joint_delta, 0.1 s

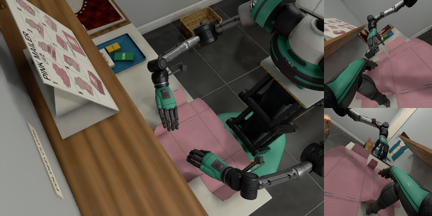R joints 47 32 -31 80 88 -73 -57, 563 -121 924, 8 27 -96, 23 93 28, 96, tips 15 -12 123, 21 105 124, 4 106 125, -13 106 122, -28 104 102. L joints 42 22 -17 80 76 -82 -59, 561 115 925, 8 -28 -96, -23 93 -29, 96, tips 15 12 123, 21 -105 124, 4 -106 125, -12 -106 121, -28 -104 103. Torso joints 274. Base. Camera 876 307 1884, -27 -43 -86, -86 52 1

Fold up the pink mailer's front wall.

R522492451543452471551482t500512501i500488501m500488500r500488500l500491505 L351550565696516534575481t500484501i500512501m500512500r500513500l500508504 B500500500
